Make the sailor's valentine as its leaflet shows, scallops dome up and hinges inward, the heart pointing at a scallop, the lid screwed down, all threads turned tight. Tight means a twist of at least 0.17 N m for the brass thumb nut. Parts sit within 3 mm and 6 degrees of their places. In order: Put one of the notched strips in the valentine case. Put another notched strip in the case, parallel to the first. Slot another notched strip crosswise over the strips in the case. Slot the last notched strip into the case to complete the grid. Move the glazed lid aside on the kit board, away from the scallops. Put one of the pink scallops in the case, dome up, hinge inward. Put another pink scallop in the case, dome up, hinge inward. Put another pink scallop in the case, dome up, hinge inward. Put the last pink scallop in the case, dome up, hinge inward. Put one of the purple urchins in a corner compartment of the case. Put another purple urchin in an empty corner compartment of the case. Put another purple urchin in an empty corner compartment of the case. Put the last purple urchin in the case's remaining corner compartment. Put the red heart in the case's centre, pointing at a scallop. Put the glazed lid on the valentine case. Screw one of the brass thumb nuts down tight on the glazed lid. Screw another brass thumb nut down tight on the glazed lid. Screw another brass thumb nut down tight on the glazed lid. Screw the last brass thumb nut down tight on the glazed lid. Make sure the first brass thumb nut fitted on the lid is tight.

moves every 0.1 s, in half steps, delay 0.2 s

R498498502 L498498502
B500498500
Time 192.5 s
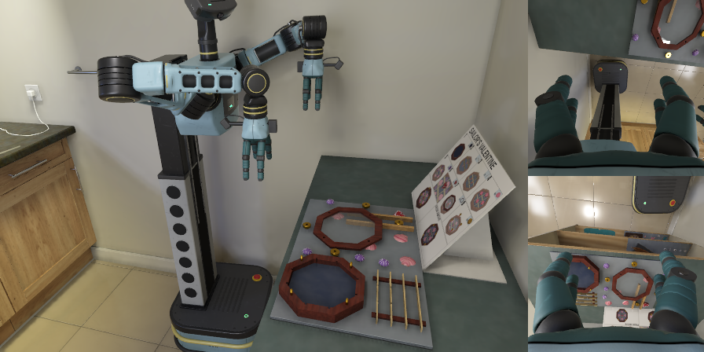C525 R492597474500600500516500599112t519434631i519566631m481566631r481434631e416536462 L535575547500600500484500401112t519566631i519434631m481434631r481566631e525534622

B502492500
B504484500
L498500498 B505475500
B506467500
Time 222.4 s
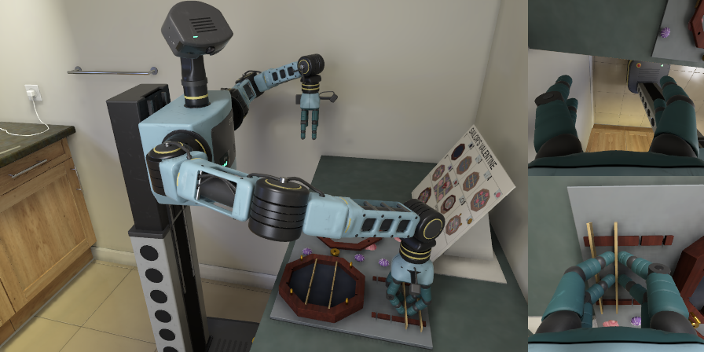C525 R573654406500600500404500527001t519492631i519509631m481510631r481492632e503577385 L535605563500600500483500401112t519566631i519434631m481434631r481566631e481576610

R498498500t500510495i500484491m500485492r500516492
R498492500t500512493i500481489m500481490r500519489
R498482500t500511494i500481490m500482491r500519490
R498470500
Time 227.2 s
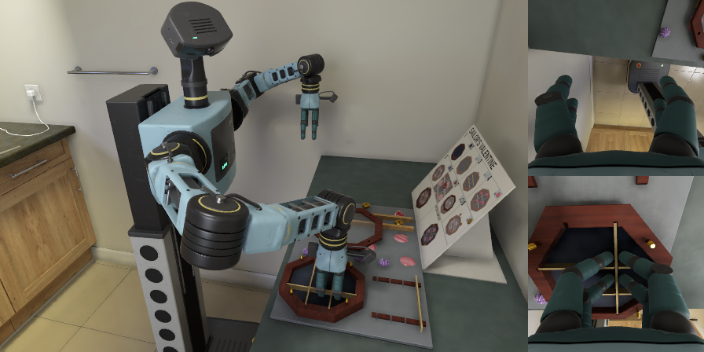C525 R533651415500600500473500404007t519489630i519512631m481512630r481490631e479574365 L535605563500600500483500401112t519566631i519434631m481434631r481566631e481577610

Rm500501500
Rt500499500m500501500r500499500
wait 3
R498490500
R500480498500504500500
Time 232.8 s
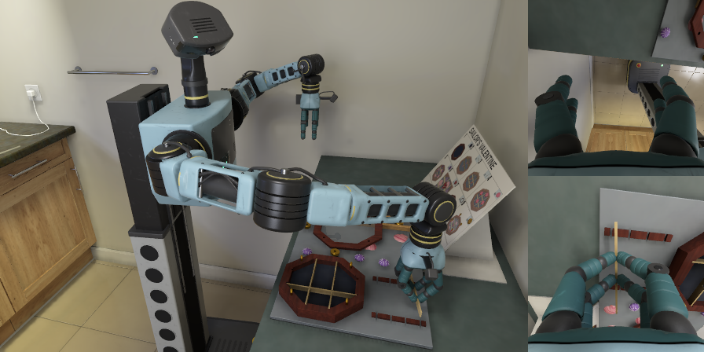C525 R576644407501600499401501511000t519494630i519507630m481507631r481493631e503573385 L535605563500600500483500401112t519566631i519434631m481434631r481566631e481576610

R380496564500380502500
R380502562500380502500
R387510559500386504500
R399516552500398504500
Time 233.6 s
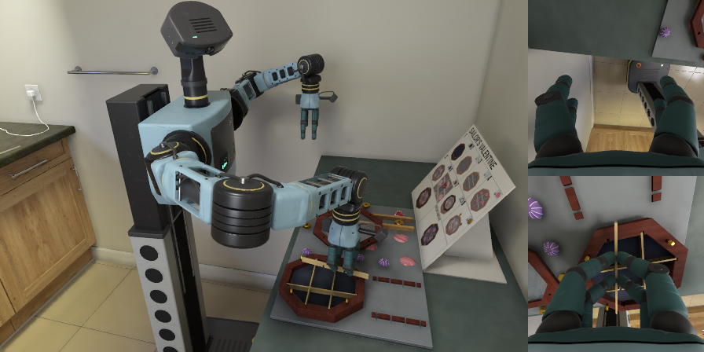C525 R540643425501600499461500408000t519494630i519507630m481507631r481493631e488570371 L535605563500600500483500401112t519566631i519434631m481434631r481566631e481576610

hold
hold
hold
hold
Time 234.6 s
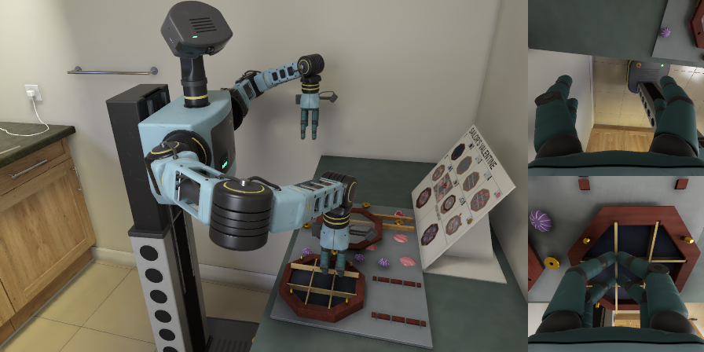C525 R536647427500600500474500403000t519494630i519507630m481507631r481493631e488571371 L535605563500600500483500401112t519566631i519434631m481434631r481566631e481576610

R498510498
R498512498
R498514498
R498514500
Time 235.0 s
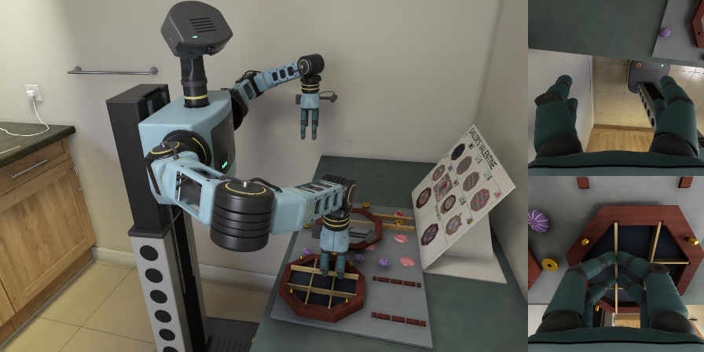C525 R536648427500600500474500403000t519494630i519507630m481507631r481493631e489571371 L535605563500600500483500401112t519566631i519434631m481434631r481566631e481576610

R498512500
hold
hold
hold
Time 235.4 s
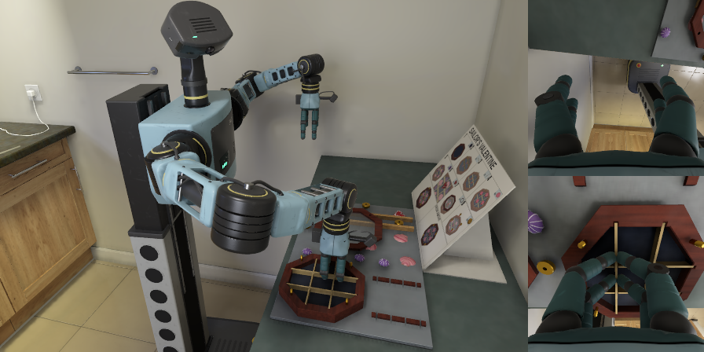C525 R536651427500600500474500403000t519494630i519507630m481507630r481493631e489572371 L535605563500600500483500401112t519566631i519434631m481434631r481566631e481576610

Rt500508496i500486493m500486493r500513493
Rt500503499i500495498m500495498r500504498
Rt500499500i500501500m500501500r500499500
Rt500497500i500503500m500503500r500497500
Rt500495500i500505500m500505500r500496500
hold
Rr500497500
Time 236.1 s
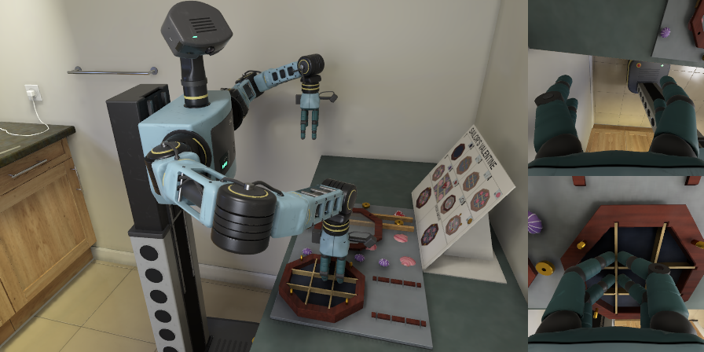C525 R536651427500600500474500403002t519491631i519509631m481509631r481491631e489572371 L535605563500600500483500401112t519566631i519434631m481434631r481566631e481576610

Rt500498500m500502500r500497500
Ri500501500
hold
hold
R498490498t500493500i500507500m500507500r500493500
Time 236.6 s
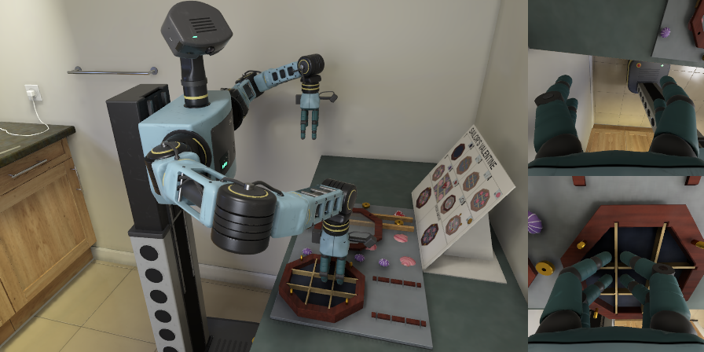C525 R536651427500600500474500403011t519486631i519513631m481514631r481486631e489572371 L535605563500600500483500401112t519566631i519434631m481434631r481566631e481576610

R498480498t500482500i500519500m500518500r500482500
R498468500t500471500i500529500m500529500r500471500
R498462500t500465500i500536500m500536500r500464500
R498458500t500467501i500536500m500537500r500463500
R498456498t500479500i500526499m500526499
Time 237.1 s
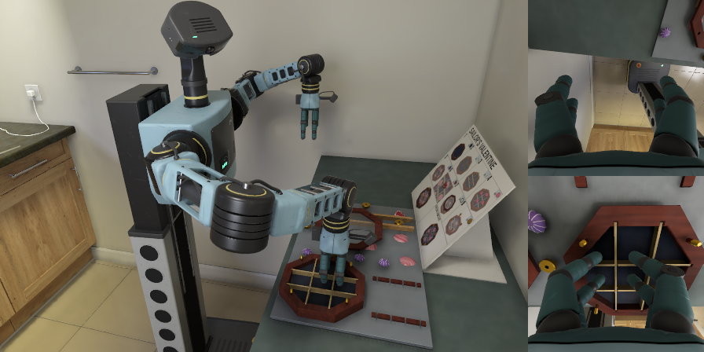C525 R536648427500600500474500403044t519469631i519529631m481529631r481471631e489572371 L535605563500600500483500401112t519566631i519434631m481434631r481566631e481576610

R498452500t500489499
R498454500
R498466500
hold
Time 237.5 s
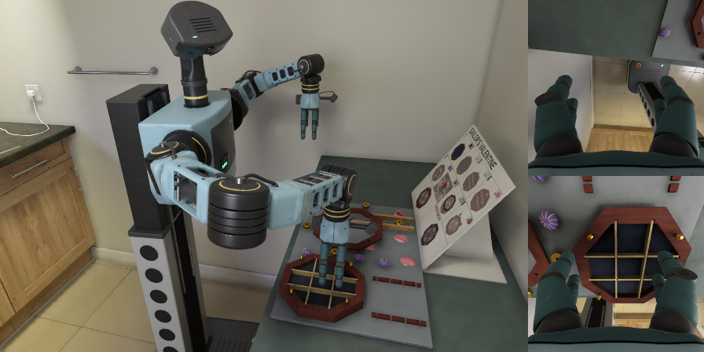C525 R536641427500600500474500403112t519436632i519564631m481564631r481435632e487569370 L535605563500600500483500401112t519566631i519434631m481434631r481566631e481576610

hold
hold
B500499500
B500491496
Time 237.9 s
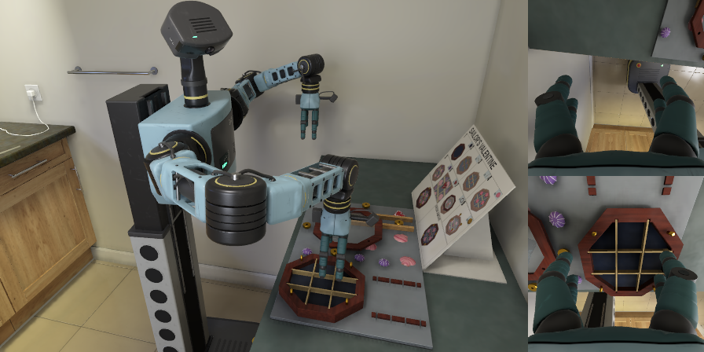C525 R536637428500600500474500403112t519435631i519566631m481566631r481434631e487568370 L535605563500600500483500401112t519566631i519434631m481434631r481566631e481576610

B500476490
B499460483
B498449478
B498445476
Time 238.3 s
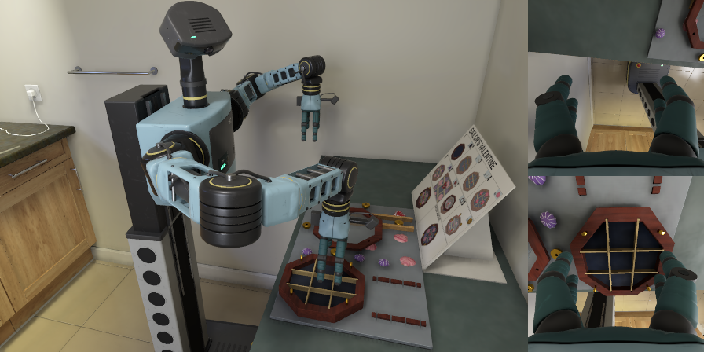C525 R534636421500600499473499404112t519435631i519566631m481566631r481434631e485568366 L535606557500600499481499402112t519566631i519434631m481434631r481566631e482576606

B499449478
B499460483
B500476490
hold
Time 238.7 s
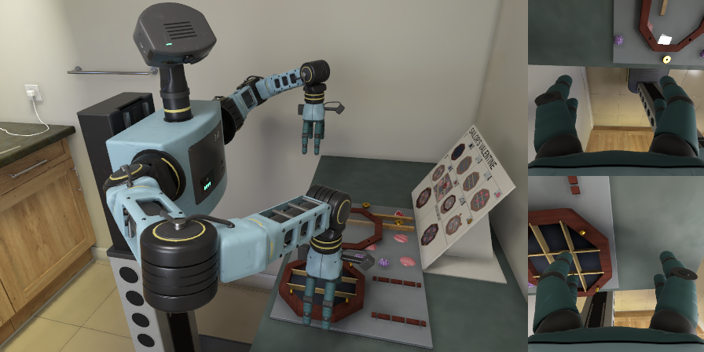C525 R524637392500600501466501406112t519435631i519566631m481566631r481434631e472568342 L534605527500600501475501403112t519566631i519434631m481434631r481566631e485576582

hold
hold
hold
hold
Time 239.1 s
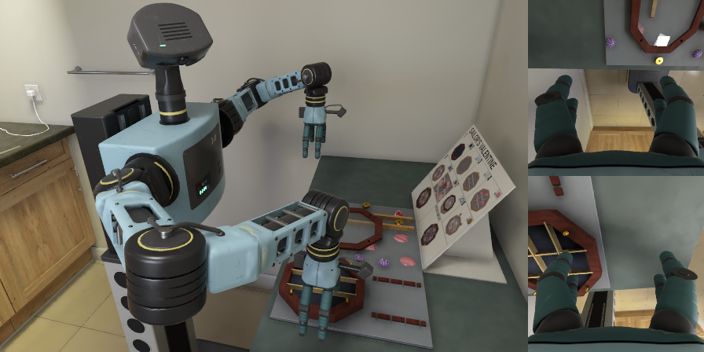C525 R523637389500600500465500406112t519435631i519566631m481566631r481434631e469568336 L535606524500600500474500403112t519566631i519434631m481434631r481566631e485577576

hold
hold
hold
R506492521500510504500 L506502495498488502500
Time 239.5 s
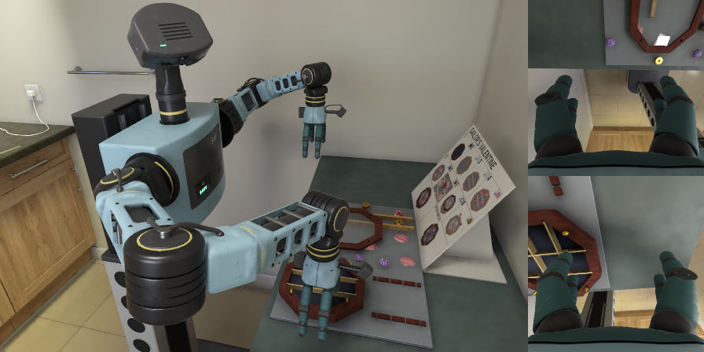C525 R523637388500600500465500406112t519435631i519566631m481566631r481434631e469568336 L534605523500600500474500403112t519566631i519434631m481434631r481566631e485576576

R512486543503522506500 L513504487497474506500
R523482572505538512500 L522510480493460509500
R533484593509552513500 L528518477491452511500
R539488609512560515500 L530526475491446511500
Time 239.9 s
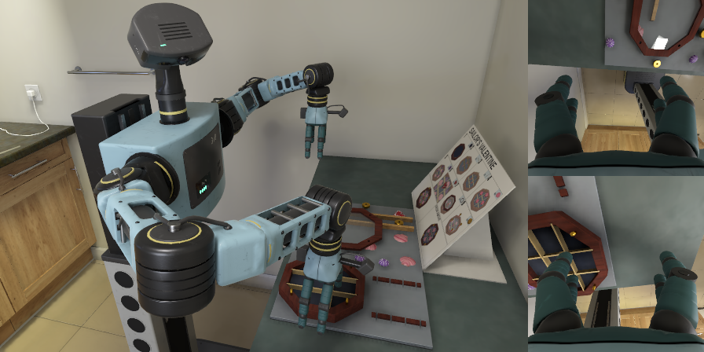C525 R524635393498600501458500409112t519435631i519566631m481566631r481434631e472567338 L536606522498600499483498401112t519566631i519434631m481434631r481566631e486576575

R542492616514564515500 L531532473491442513500
R542494618515566513500e569502571 L533540471489438513500
R542496618517566512500 L535546468489434513500
R544498618519568510500 L537550466489432513500
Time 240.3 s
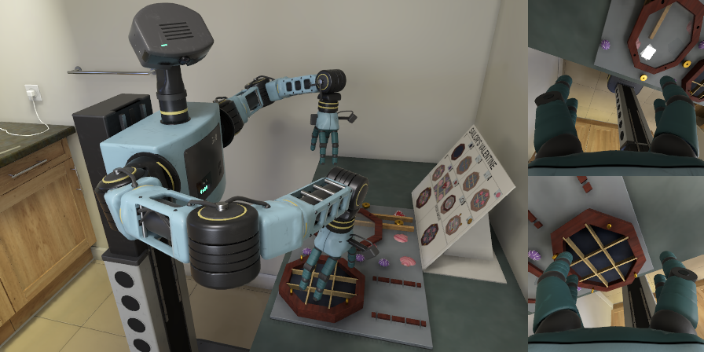C525 R531634412490599509429499429112t519435631i519566631m481566631r481434631e484567348 L542611518491599492515493401112t519566631i519434631m481434631r481566631e491574574

R544502618521568508500 L537554466487430515500
R544504616522570504500 L537558466487430515500
R544508616522570502500 L537560466487430513500
R544514616524570500500 L535562468489432513500
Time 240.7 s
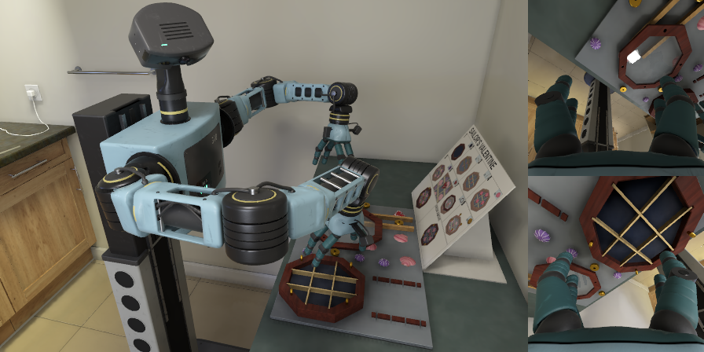C525 R538634433489597523407499463112t519434631i519566631m481566631r481434631e494569361 L548620512487597481554490416112t519566631i519434631m481434631r481566631e496574572

R543520612524568500500 L533562469489436513500
R538530603522564498500 L531562471489440511500
R533538587520554494500 L527562473491444511500
R520544560521540490500 L524558476493452509500
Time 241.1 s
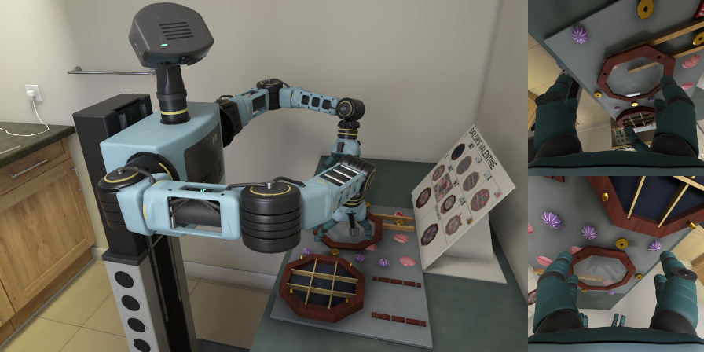C525 R546636453500593538400499503112t519434631i519566631m481566631r481434631e500572371 L555631507488595470583493445112t519566631i519434631m481434631r481566631e500575570

R511542533523524486500 L518552480493460507500
R503528512519512488500e499520488 L511536487496474502500e509500493
R498514502e497508490 L505516491498486500500
hold
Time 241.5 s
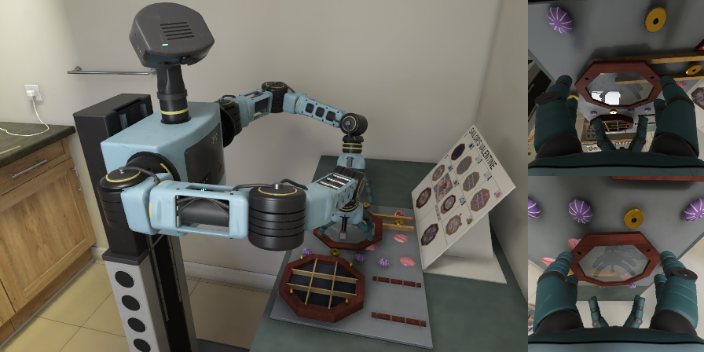C525 R550644464513587547403501525112t519434631i519566631m481566631r481434631e502576377 L560641503492592463595496470112t519566631i519434631m481434631r481566631e503576568

hold
L496498500
hold
hold
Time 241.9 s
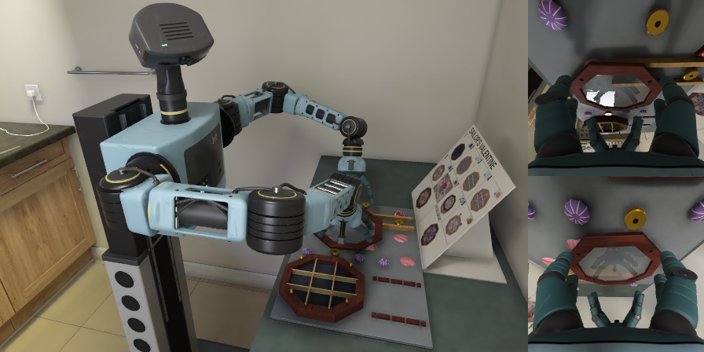C525 R550645465516585550404502526112t519434631i519566631m481566631r481434631e501577375 L560642502494592462596496474112t519566631i519434631m481434631r481566631e503576568

R498498496
R497498494
hold
hold
hold
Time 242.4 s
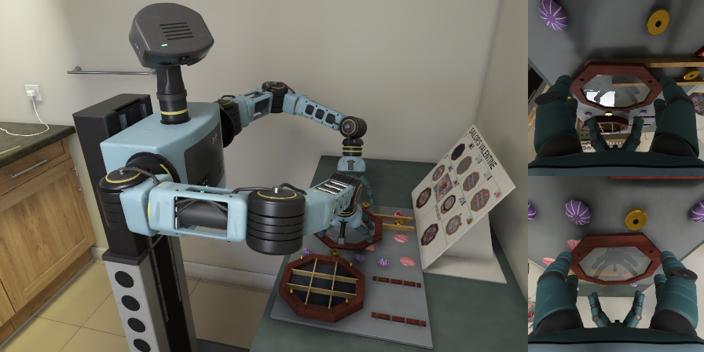C525 R550645464516585550404502526112t519434631i519566631m481566631r481434631e501577375 L560642502494592462596496474112t519566631i519434631m481434631r481566631e503576568

R498510500500500498500 L500512498498500498500
R498520500498500498500 L500524496498500496500
R498530500 L500532496498500496500
R498530498 L498532498
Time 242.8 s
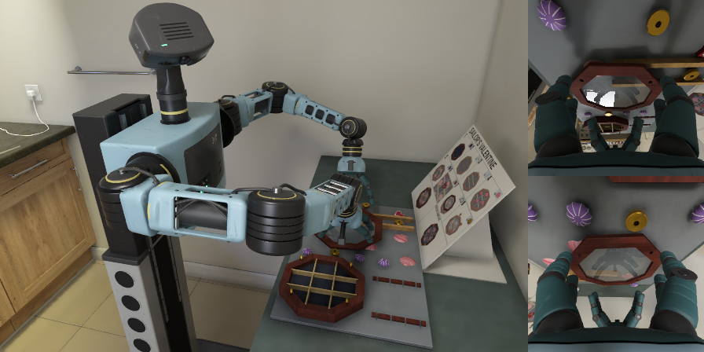C525 R550645464516585549404503526112t519434631i519566631m481566631r481434631e501577375 L560643502494592462596495474112t519566631i519434631m481434631r481566631e503577568

R498526498 L498528498
R498522498 L498520498
R498514504 L495514494
R499508508 L495508490
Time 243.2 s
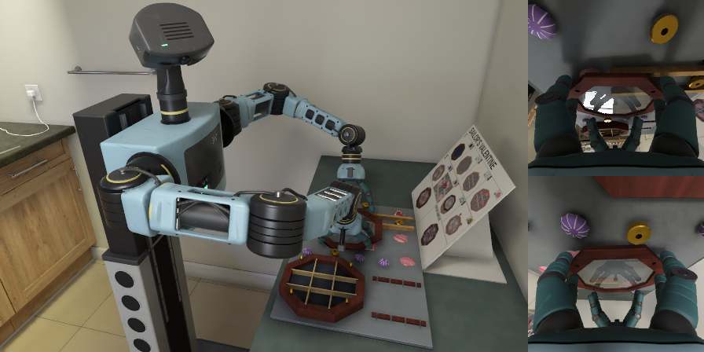C525 R550651464516586549404503526112t519434631i519566631m481566631r481434631e501579376 L561649502495592461596494474112t519566631i519434631m481434631r481566631e503578567

R501502510 L495504488
R501500508 L495500488
R501498508 L495498488
R499498508 L495498488
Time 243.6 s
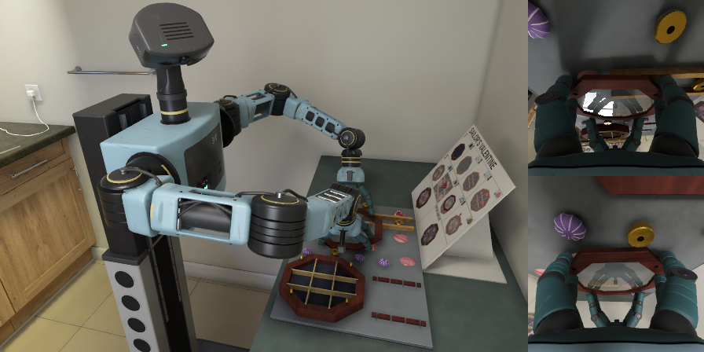C525 R551652466516586549404503526112t519434631i519566631m481566631r481434631e502580377 L560651501495592461596494474112t519566631i519434631m481434631r481566631e504578567

R499498510 L495498488
R501498510 L495500488
R501498508
Li500503501
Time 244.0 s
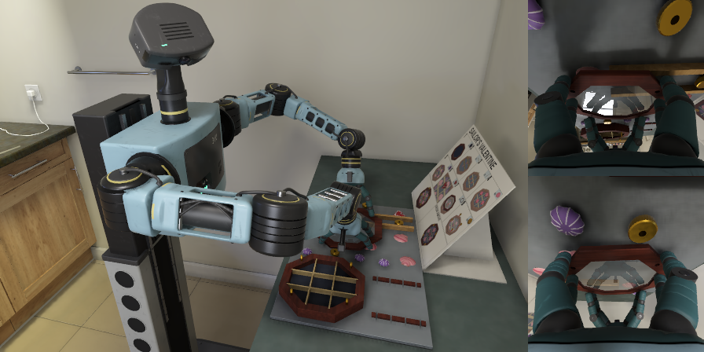C525 R551652467516586549404503526112t519433631i519567631m481566631r481434631e502581379 L560651499495592461596494474112t519566631i519432630m481434631r481566631e505578566

Rt499502501i500497501
Ri500496502 Li500505502
Lt499498501
Rt498504502i500495502 Li500506503
Li500507503
Ri500494502
R498494502 L498494496t499497501i500508503
R498488504500500502500t499505502i500494503 L498492496498500502500e506494497
R498480504498500504500i500493503 L498486496496500504500i500509503e506492497
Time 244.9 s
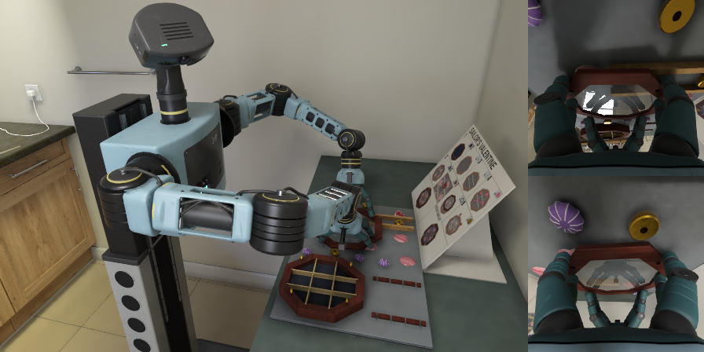C525 R551652467516586548404503526112t519432631i519568630m481566631r481434631e502581380 L560651499495592461596494474112t519567631i519431630m481434631r481566631e505578566

R498474502497498506500t499506502 L497480494495500507500
R498466498 L499472490i500509503
R501462490t498506502 L500466482t499496501i500510503
R504462476i500493502 L505464469
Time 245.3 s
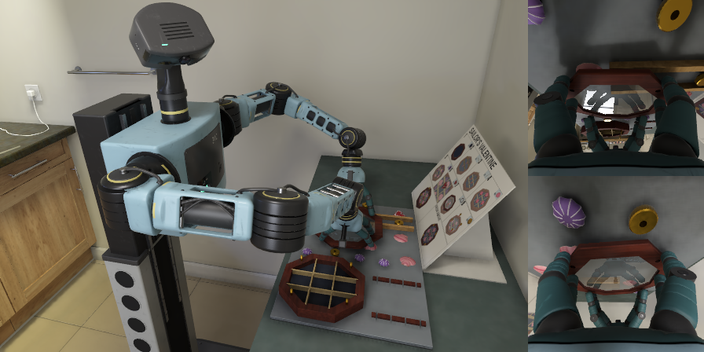C525 R552650467514587547404501527112t519432631i519567631m481566631r481434631e503580380 L560649499494591460596495473112t518567631i519432630m481434631r481566631e505577566

R506466463t498506502 L508466455500500502500i500511504
R511470449 L512472439500500504500t500495502
R514476436502498502500t497507502 L513476428i500511504
R517480424 L516480416498498504500i500512504
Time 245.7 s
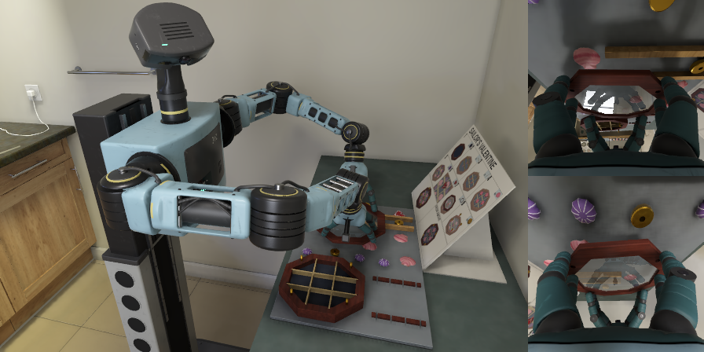C525 R553644464513588546404500527112t519433631i519565631m481566631r481434631e502577377 L561644495493591459596496473112t518567630i519432630m481434631r481566631e507576565

R518484416i500496502 L517484408t500495502
R519486408500498500500 L520488400498498504500e561486428
R521488403500498502500i500497501 L522490393i500513505e564490417
R522490397 L523490387500500502500i500514505
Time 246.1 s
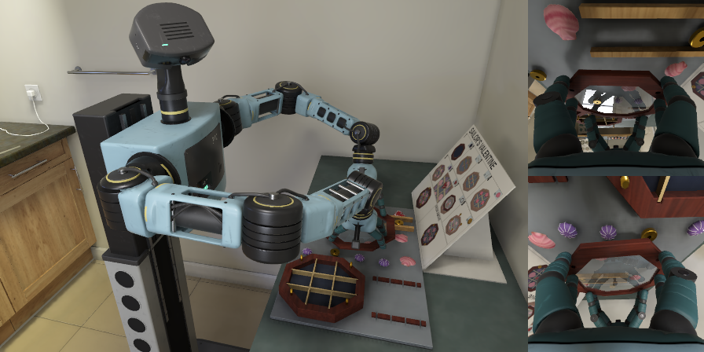C525 R556641451512587547404499527112t519434631i519564632m481566631r481434631e499577369 L564640483491591459596498474112t519566631i519432630m481434631r481566631e515575558

R524492393500498502500i500499500 L525492383500500502500t499496502
R523496391500498502500 L525494383500498502500i500515505
R523496391502498502500i500501500 L525496383500498502500
R522498393 L523498385498498502500t499496502i500515505
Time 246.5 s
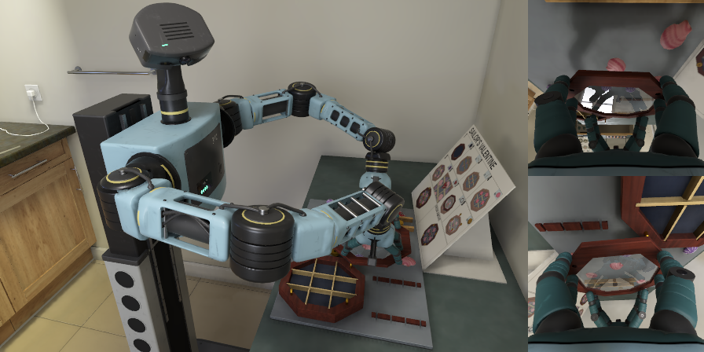C525 R561639434511588547404497527112t518434631i519563632m481566631r481434631e495577361 L569639465489591460596500473112t519566631i519432630m481434631r481566631e526573544

R522498395500496502500i500501500 L523498387498498502500
R520500402t498505502i500502499 L521500391t500496501i500516504
R519500408500498502500 L520500398
R518502418i500502499 L519502406498498500500
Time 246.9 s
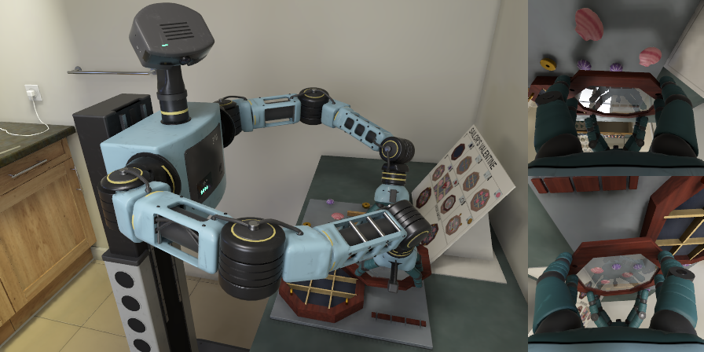C525 R566639415509588547404495527112t518434631i519564632m481566631r481434631e492579356 L574639446487591460596502473112t518566632i519432631m481434631r481566631e533575526

R515502426 L516502416498498502500i500516505
R512504439500496502500 L513504428
R509506449 L510506441i500516505
R507508465 L508508457
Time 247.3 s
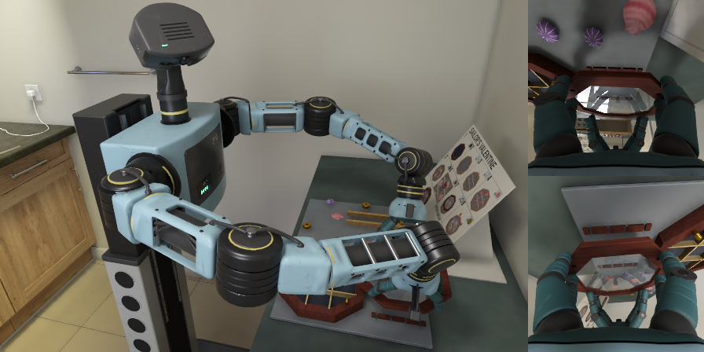C525 R570640399508588548404494528112t518434631i519566631m481566631r481434631e491581355 L578640430485591460596504473112t519566631i519433630m481434631r481566631e535577509

R502512480 L505510469i500517505
R499520492 L500520482
R498528500 L499530490t499496501
R497534506 L500536496
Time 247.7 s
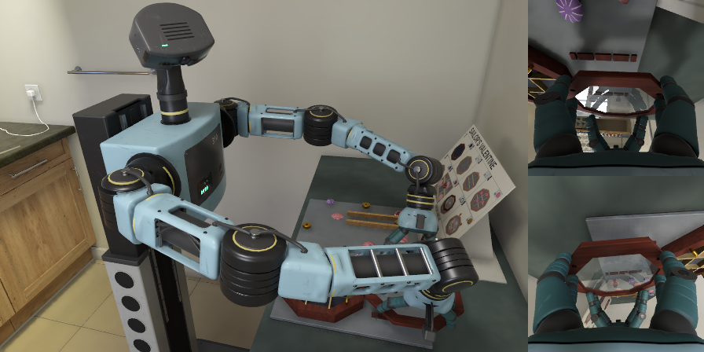C525 R572642391507588548404493527112t518434631i519566631m481566631r481434631e492582357 L580641422485590460596505474112t519566631i519433631m481434631r481566631e534580497

R497534508t499507503 L498536498
R495532509 L498532498i500518505
R495528509 L496526498
R495520509 L496520498
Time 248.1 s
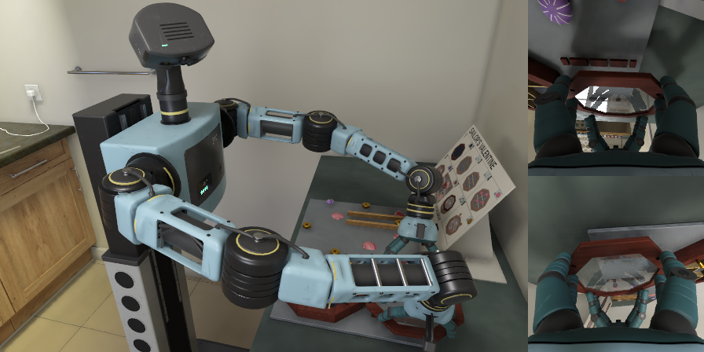C525 R572647390507588547404493527112t519433631i519566631m481566631r481434631e493585358 L580647421485590460596504474112t519566631i519433631m481434631r481566631e533583495

R495514509 L496514498t499497502i500518506
R495508509 L498510498
R495506509t497507502 L498506498i500519506
Lt499496502
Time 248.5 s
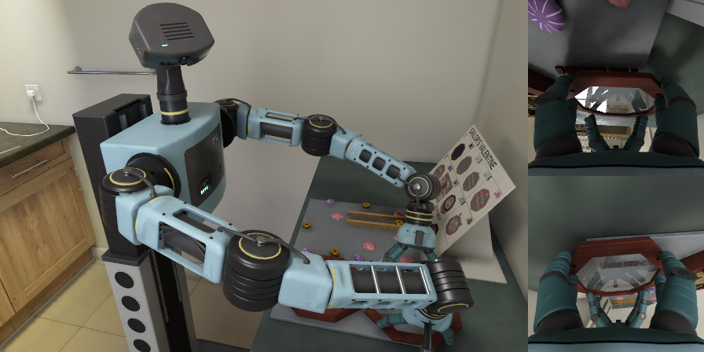C525 R572651390507588547404493527112t519434631i519566631m481566631r481434631e493587359 L580651421485590460596504474112t519566631i519433631m481434631r481566631e533585494

R497502508i500498501 Li500518505
Ri500497501
Rt498508502 Lt499496501
Ri500496502
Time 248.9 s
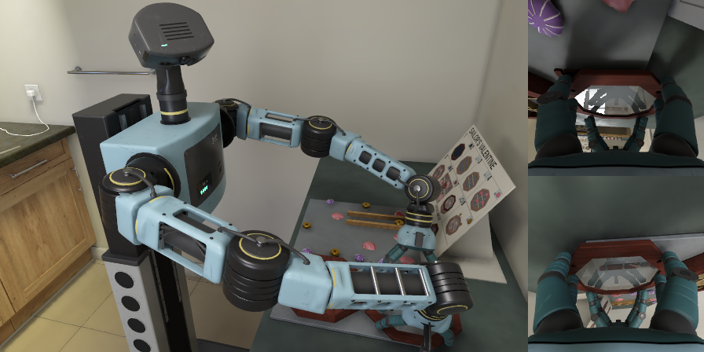C525 R572652390507588547404493527112t519433631i519569630m481566631r481434631e493587360 L580652421485591460596505474112t519566632i519434631m481434631r481566631e532586493

Ri500495502 Li500518504
R494500505 L498500502t499496501
R492500499i500494503 L501498506
R491502495i500494503 L501498510
R491500493t498507503 L501498512
